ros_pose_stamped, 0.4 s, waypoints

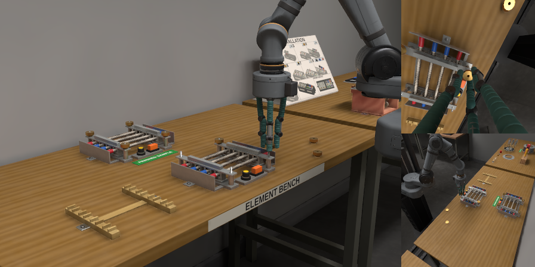R 431 195 77, 0 0 -100, -47 -88 0, 25. Base. Camera -287 1232 487, 66 -70 -29, -73 -68 -1
pose: {position: {x: 0.4305, y: 0.1949, z: 0.0773}, orientation: {x: 0.971, y: -0.241, z: -0.002, w: 0.001}}
gripper: {position: 0.0252}
base: {forward: 0.0000, left: 0.0000, turn_left: 0.000}

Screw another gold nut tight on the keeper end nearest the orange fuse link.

pose: {position: {x: 0.4313, y: 0.1983, z: 0.0707}, orientation: {x: 0.971, y: -0.241, z: -0.002, w: 0.001}}
gripper: {position: 0.0005}
